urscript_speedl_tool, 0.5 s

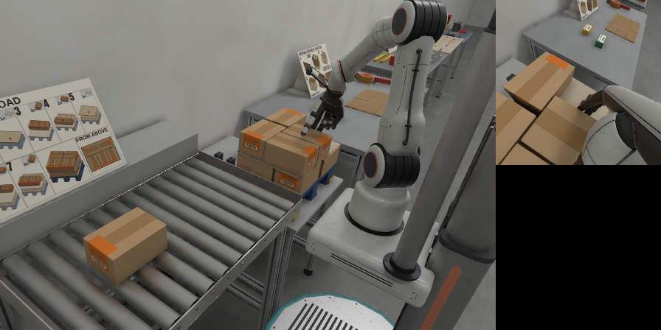R 307 612 1340, -38 91 -16, 46 34 82, 136, tips 22 -12 176, 33 145 178, 9 145 178, -14 57 94, -31 55 85. Base. Camera 816, 5 51 86, 100 -9 0

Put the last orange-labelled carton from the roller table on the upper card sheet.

speedl(in_tool([0.043, -0.087, -0.083, -0.08, -0.01, 0.11]), a=5)
rq_move(2)
set_thumb([0.000, 0.000, 0.000])
set_index([0.000, 0.000, 0.000])
set_middle([0.000, 0.002, -0.002])
set_ring([0.000, 0.000, 0.000])
set_little([0.000, 0.000, 0.000])
set_base([0.000, 0.000, 0.000])
